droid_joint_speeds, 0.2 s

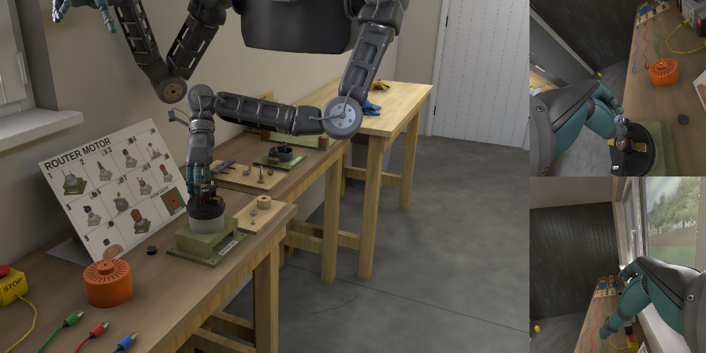R joints 7 27 28 142 49 -78 44, 475 -318 1425, 56 55 -62, 83 -40 39, 96, tips 15 -12 123, 21 106 124, 4 106 125, -13 107 122. L joints 28 -2 -70 88 -12 -105 95, 418 -86 1026, 1 -1 -100, -86 -50 0, 22, tips 15 -29 125, 24 -65 126, 7 -65 126, -10 -40 66. Torso joints 756. Base. Camera 1327 596 1548, -81 -43 -40, -47 88 -1

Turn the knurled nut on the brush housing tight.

[0.00, 0.00, 0.00, 0.00, 0.00, 0.00, 0.00, 0.00, 0.000, 0.000, 0.000, 0.000, 0.000, 0.000, 0.000, 0.000, 0.000, 0.000, 0.000, 0.000, 0.03, 0.01, -0.03, -0.01, 0.04, 0.00, 0.03, 0.87, 0.000, 0.003, -0.002, 0.000, 0.012, 0.000, 0.000, 0.017, 0.000, 0.000, 0.000, 0.000, 0.000, 0.000, 0.000, 0.00]
